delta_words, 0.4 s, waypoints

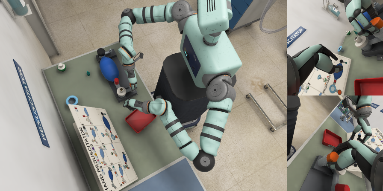R 28 1047 503, 1 100 2, 23 1 -97, 28, tips 13 18 104, 20 59 105, 5 59 105. L 6 1019 356, -41 91 -1, 87 39 -31, 13, tips 13 -22 105, 13 -57 105, 6 -37 62. Base. Camera 1156, 8 92 38, 100 -8 0

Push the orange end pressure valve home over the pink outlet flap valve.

R right 1 down 9 near 1 close 15t501518496i499490498m500493498 L right 0 open 1t500500500i500500500m500500499 B500500500
